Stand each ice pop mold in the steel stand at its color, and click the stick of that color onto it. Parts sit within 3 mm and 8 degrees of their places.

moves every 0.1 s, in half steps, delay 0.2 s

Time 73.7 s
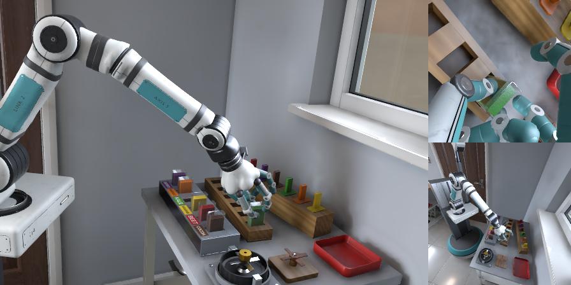C517 R535616490552584519534500406027t500482648i563479647m514519648r486519648l520507593e413515476

Rt500508495m495492496
Rt500510494m495493496r505493496
Rt500510493r504492496
hold
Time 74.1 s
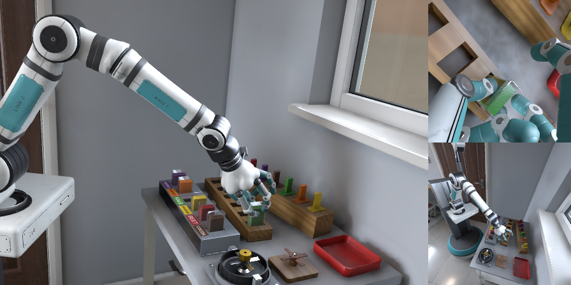C517 R535616490552584519534500406025t500482647i563479647m513518648r488518647l520507593e413515476

hold
R498484498
R498464498
R498434500
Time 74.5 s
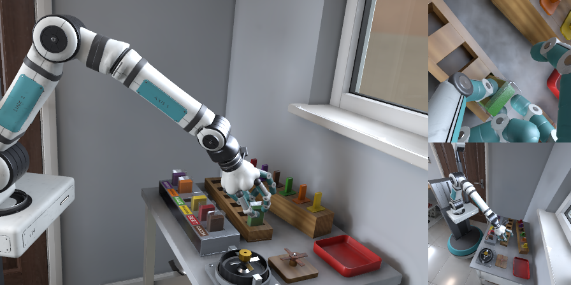C517 R535616490552584519534500406025t500483646i563479647m513518648r488518647l520507593e413515476

R492416501
R467414513
R440426527500498500500
R419444537
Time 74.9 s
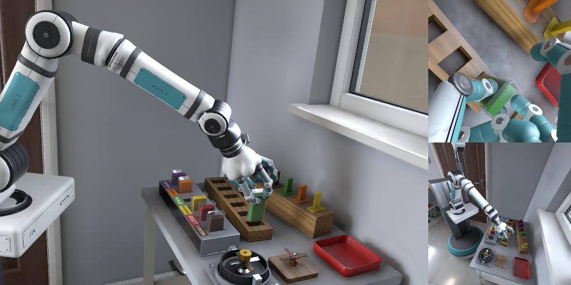C517 R534603490552583519533500406025t500483646i563479647m513518648r488518647l520507593e405511476

R408462543498498500500
R402476544498496500500
R402482546
R402492546500496500500
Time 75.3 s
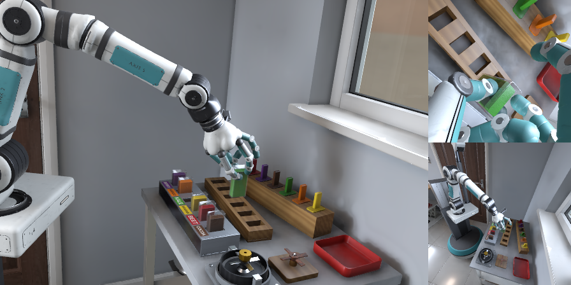C517 R517592499552583518535499406025t500483646i563479647m513518648r487518647l520507593e386506477

R404506544498496500500
R417532537
R438552527500498500500
R465552515
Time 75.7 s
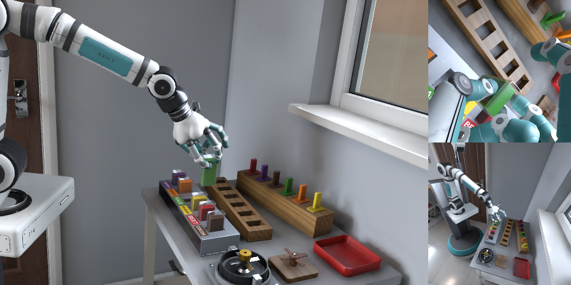C517 R497592509552583519537497407025t500483646i563479647m513518648r487518647l520507593e370505475

R488538505
R498520500
hold
hold
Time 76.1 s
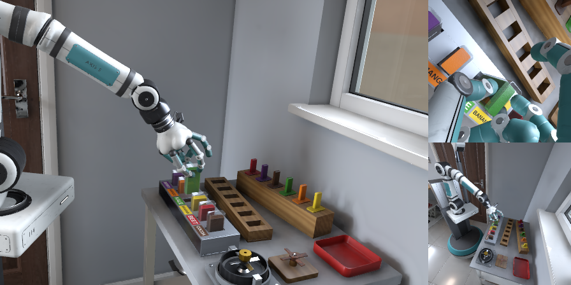C517 R490602512552583519538497407025t500483646i563479647m513518648r487518647l520507593e370505475

hold
R498498498498500498500
R496502498496502498500
R496508498
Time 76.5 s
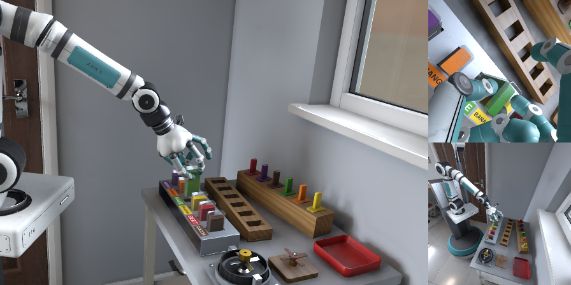C517 R490602512553583519538497408025t500483646i563479647m513518648r487518647l520507593e370505475

R498514498
R500518498
R498522498
R498532498
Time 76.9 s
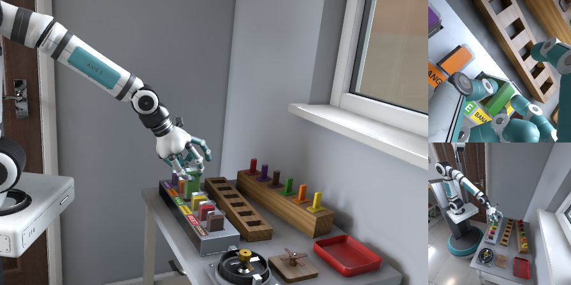C517 R490605512553583517537495407025t500483646i563479647m513518648r487518647l520507593e371505475

R498542498
R500542498
R500532498
R498516496
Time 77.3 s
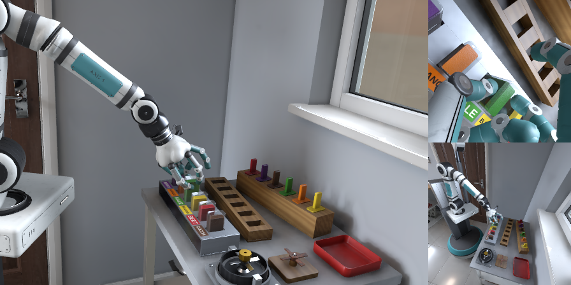C517 R490613512553583517537496407025t500483646i563479647m513518648r487518647l520507593e376505477

hold
R498500498
hold
Rt500494500i491503500m500499500r500499500
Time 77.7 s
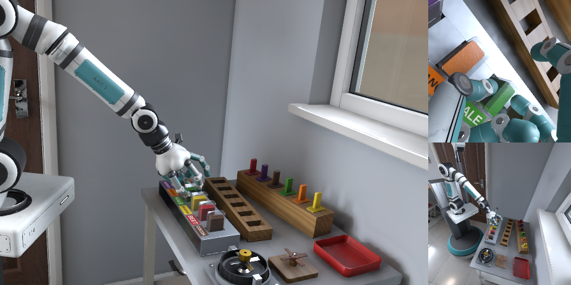C517 R490616511553583517537495407025t500483646i563479647m513518648r487518647l520507593e377505477

Rt500495499m500499500r500499500
Rt500495499i491503500m499500500r501500500
Rt500495499i492503500
Rt500499500i492503500m500501500
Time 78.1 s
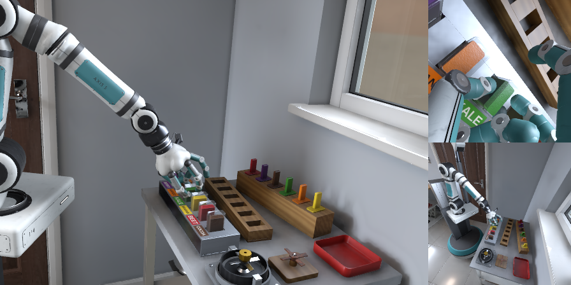C517 R490616511553583517537496407028t500478645i556482647m513518648r487518648l520507593e377505477

Rt500502501i493503500r499500500
Rt500505502i493502500m501500500r499500500
Ri493502500
R498498498t500502500i493502500
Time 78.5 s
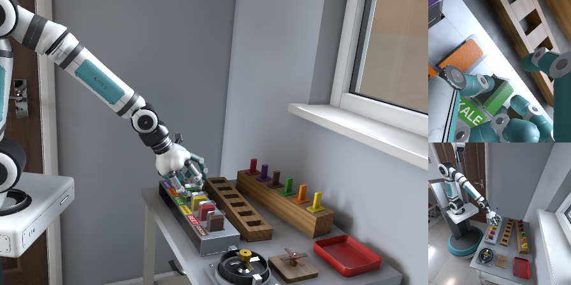C517 R490616512553583517537496407028t500477645i548485647m512518648r488518648l520507593e377505477

Rt500500499i493502500r500499500
Rt500499498i494502500m500499500
Rt500497498m500498500r501498499
Rm500499500
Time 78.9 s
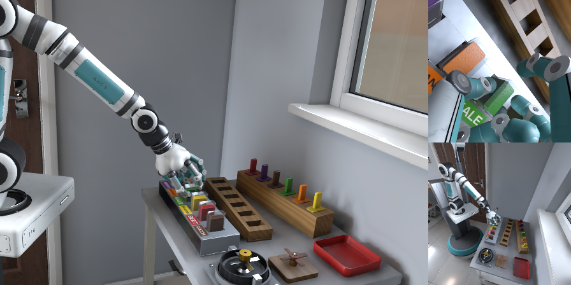C517 R490616512553583517537496407027t500480646i540487647m513518648r487518648l520507593e377505477

hold
Rt500501501r500499500
Rt500503502r499500500
R498494498t500504502
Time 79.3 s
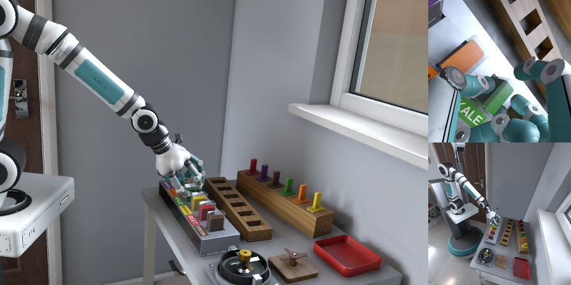C517 R490616511553583517537496407028t500477644i537488647m513518648r488517647l520507593e377505477

R498482498t500505502
R500462498t500504500
R502432500t500503499m500500499r501500500
R514416505500498498500t500499498
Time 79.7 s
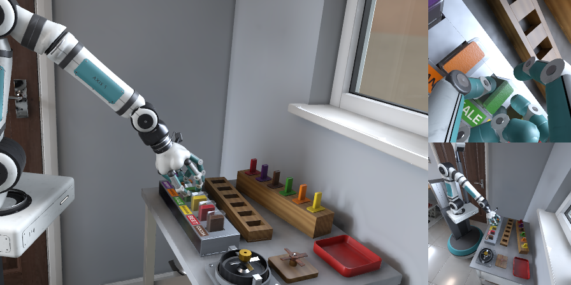C517 R490614511553583517537496407027t500480648i537488647m513518648r487518648l520507593e375505476

R547428518500496498500t500494499m500498498r502499500
R578452529502494500500m499497499r502498500
R597474536502492500500t500495499r501498500
R601486538504490498500t500500499m501501500r499500499
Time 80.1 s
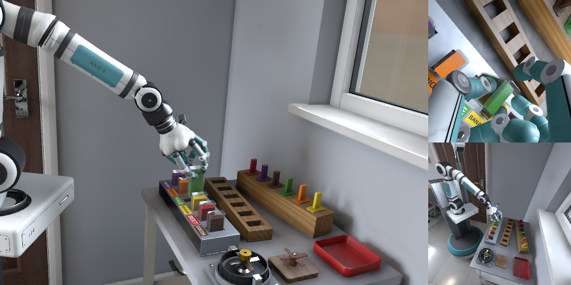C517 R497599514553583518539495408028t500478646i537488647m513518647r488518648l520507593e377505477

R601494538504490498500t500502500r497502500
R599496538504492498500m502503500r497503500
R599498538504492496500r498502500
R599498538504492496500r499501499
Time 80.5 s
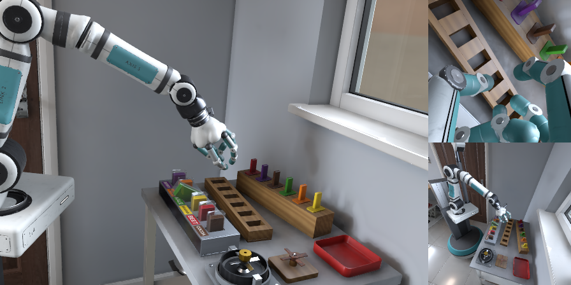C517 R521597524551582524545498411030t500477646i537488647m513518647r487518647l520507593e397509483

R599498538504492496500
R599498538504490498500
R593502536502490498500
R580508531502492496500
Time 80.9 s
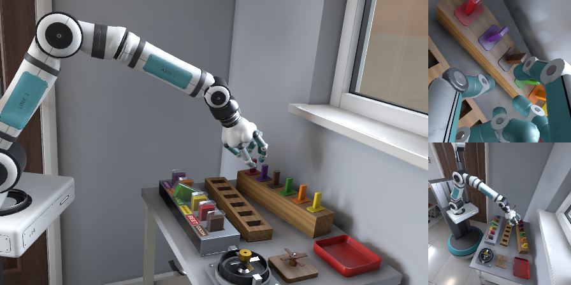C517 R540597532551581529550499413031t500477646i537488647m514519647r486519647l520507593e416518488

R550514522
R523514510
R506506502502500498500
hold
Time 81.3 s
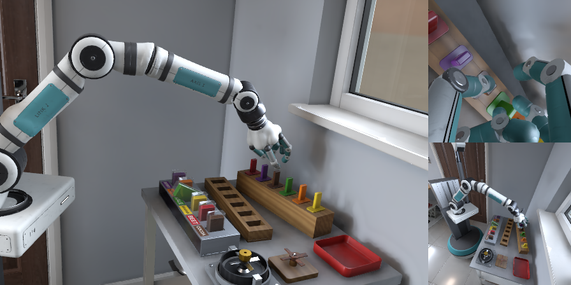C517 R555600538550581532554500416031t500477646i537488647m514519647r486519646l520507593e428526491

hold
R498498498
R498500498
R496508498
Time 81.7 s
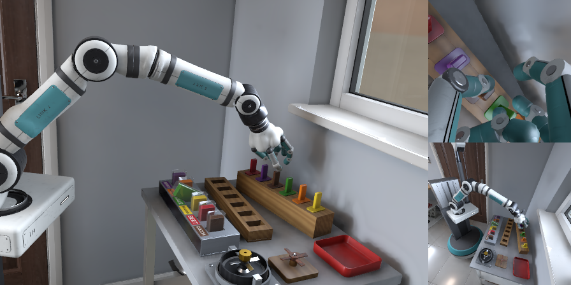C517 R555600538550580532554500416031t500477646i537488647m514519647r486519646l520507593e428527491

R494522498
R496538498
R498546498
R498542498
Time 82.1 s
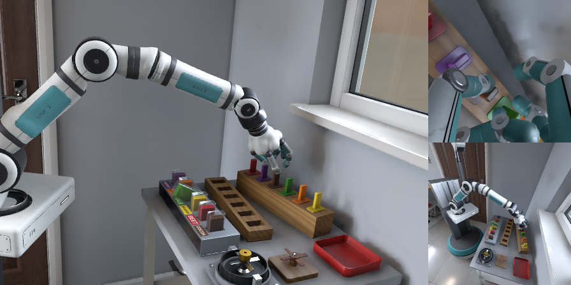C517 R555605538550580532554500416031t500477646i537488647m514519647r486519646l520507593e429527491

R498530498
R498512498500500500500
hold
hold
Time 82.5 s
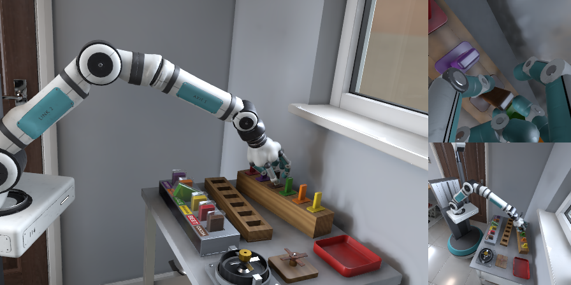C517 R555612538550580532554500416031t500477646i537488647m514519647r486519646l520507593e430529492

Rt500505501m498497500r503497500
hold
Rt500505501m498497500
Rt500506501m498497500r502496500
Rt500506500m498497500r502496500
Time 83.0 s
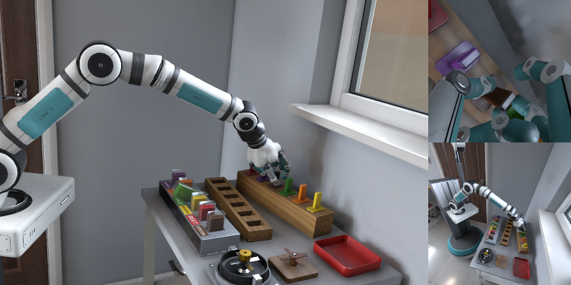C517 R555612538550580532554500416025t500481647i537488647m513517647r488517647l520507593e430529492

Rt500507499m498497500r502496500
Rm497497500r503497500
Rm497497500r503497500
Rm498497500r503497500
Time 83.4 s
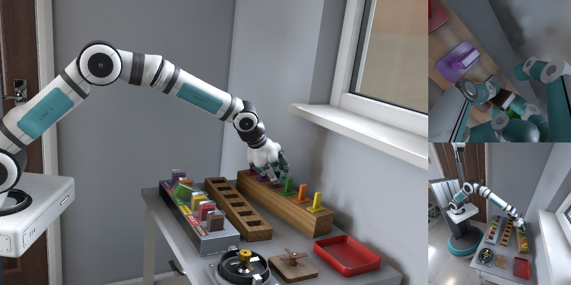C517 R555612538550580532554500416015t500488647i537488647m511514647r490514647l520507593e430529492

Rt500502499m498496499r502496500
Rt500504499m497496499
Rt500505498m498496499r502495499
R498496498t500506497m498496499r503494497
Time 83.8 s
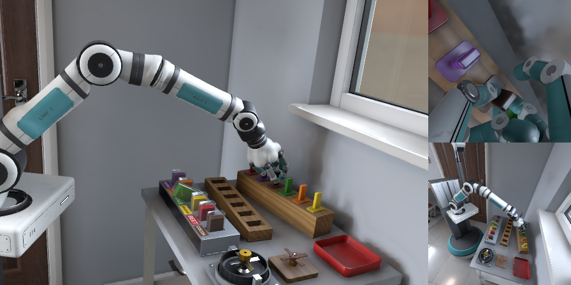C517 R555612538550580532554500416011t500489647i537488647m509512647r492512648l520507593e430529492

R498484498m497495498r504493496
R498466498t500507496m496494497
R498436498
R496412498
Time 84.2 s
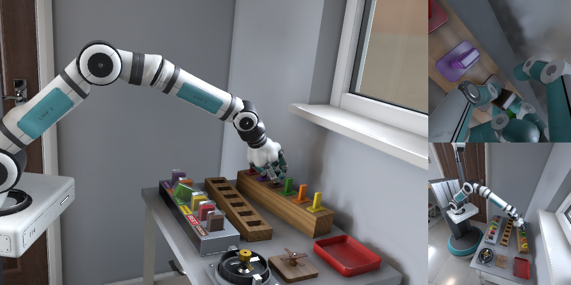C517 R555610538550580532554500416009t500489647i537488647m508511648r492511648l520507593e430528491

R494396496
R489396487
R471416459498504502500
R453440434498506502500
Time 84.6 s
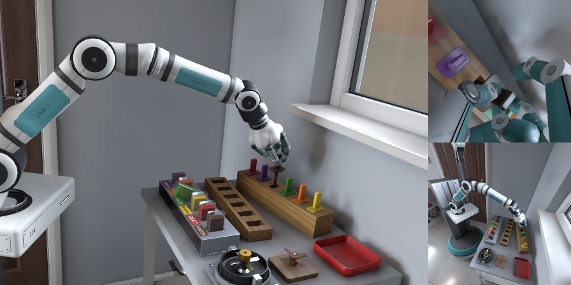C517 R555592537550580532554500416009t500489647i537488647m508511648r492511648l520507593e425524490

R441466417498506502500
R435486412500506502500
R435498410498508504500
R435502410498508504500
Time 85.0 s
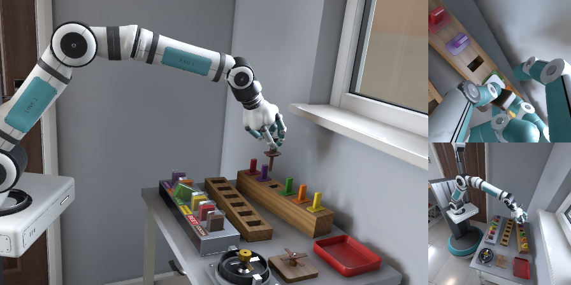C517 R545581523551581529551499414009t500489647i537488647m508511648r492511648l520507593e412515483

R435504410498506504500
R435504410498506504500
R435502410498508504500
R435502410498508504500
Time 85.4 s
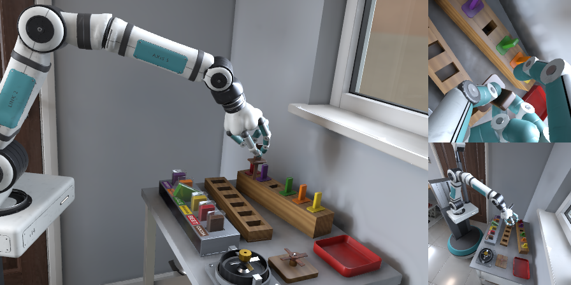C517 R531582504550582526546499411009t500489647i537488647m508511648r492511648l520507593e398509478

R435504410498508504500
R437506411498506504500
R439510415498506504500
R444514423498506502500
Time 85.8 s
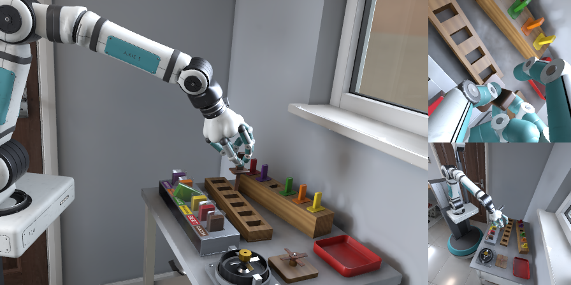C517 R518583486550584522541499409009t500489647i537488647m508511648r492511648l520507593e386506475

R460518449498504502500
R480518472
R493512489500502502500
hold
